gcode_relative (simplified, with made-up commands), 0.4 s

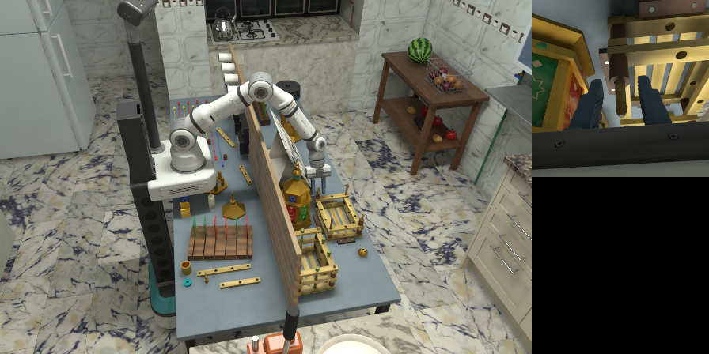R 614 -242 112, -3 -44 -90, 100 -8 0, 35. Base. Camera 12 -1532 1369, 20 74 -64, 97 -26 0

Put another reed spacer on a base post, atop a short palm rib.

G91 G1 X-5.5 Y12.7 Z79.6 A1.8 B0.1 C4.9 S42.1
